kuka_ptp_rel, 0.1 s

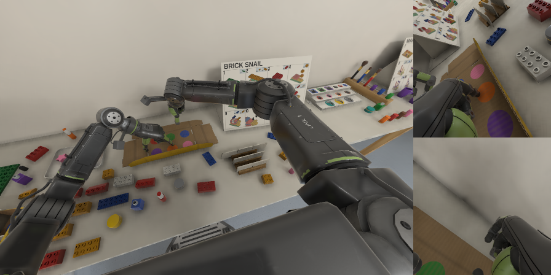R joints 86 13 -93 75 59 -69 65, 595 -3 57, -8 0 -100, 99 7 -8, 29, tips 16 17 107, 16 77 108, 6 44 74, -10 40 66, -22 39 60. L joints 46 27 -40 89 76 -84 -47, 486 90 13, 2 0 -100, -4 100 0, 68, tips 13 9 123, 15 -103 124, 6 -43 75, -10 -40 67, -21 -39 60. Torso joints 333. Base. Head -15 51. Camera 94 -20 515, 60 -16 -78, -26 -97 0

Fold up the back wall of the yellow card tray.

R: PTP_REL {A1 -1.29, A2 -0.46, A3 -0.27, A4 -1.45, A5 -0.90, A6 1.03, A7 0.06}
L: PTP_REL {A1 0.14, A2 -0.19, A3 -0.23, A4 -0.09, A5 -0.27, A6 -0.06, A7 0.18}
L: GRIP(53.1)
